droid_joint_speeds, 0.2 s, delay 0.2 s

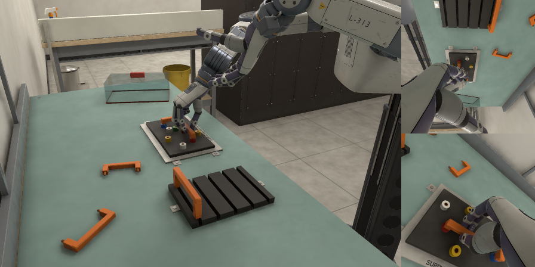R joints 84 2 -99 75 -125 53 -122, 607 148 48, 1 4 -100, 87 48 3, 7, tips 15 36 124, 23 58 126, 7 58 125, -10 43 56, -22 42 51. L joints 91 88 -71 118 101 -62 -164, 531 346 310, 91 -38 -15, 22 15 96, 96, tips 15 12 123, 21 -105 124, 4 -106 125, -12 -106 122, -28 -104 102. Torso joints 697. Base. Camera 480 1031 470, 9 -89 -44, -100 -10 -1

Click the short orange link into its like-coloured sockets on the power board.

[0.12, 0.02, 0.06, 0.07, 0.12, 0.10, -0.04, 0.83, 0.001, -0.022, -0.002, 0.000, 0.022, -0.003, -0.001, 0.022, -0.002, 0.000, 0.000, 0.000, 0.000, 0.000, 0.000, -0.14, -0.32, -0.07, -0.09, -0.48, 0.18, 1.93, 0.00, 0.000, 0.000, 0.000, 0.000, 0.000, 0.000, 0.000, 0.000, 0.000, 0.000, 0.000, 0.000, -0.004, -0.014, -0.012, 0.000, 0.000, 0.000, 0.00]
